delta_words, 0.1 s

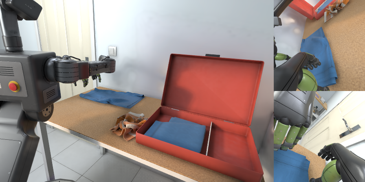R -339 375 1358, 5 99 16, -77 -6 63, 66, tips 15 6 124, 21 88 126, 4 88 125, -13 88 122, -27 90 109. L -449 394 1247, 3 100 7, -98 2 21, 65, tips 15 -7 125, 21 -87 126, 4 -87 125, -12 -88 122, -28 -90 109. Base. Camera 501, 1 33 95, 100 -4 0

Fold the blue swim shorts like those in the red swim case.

R left 12 down 16 away 1 tipnear 1 tipright 1 open 1t500500500i500500500r500500499l500500500 L right 6 down 12 away 3 cw 1 tipright 1 open 1t500500500i500500500m500500501r500500500l500499500 B500500500
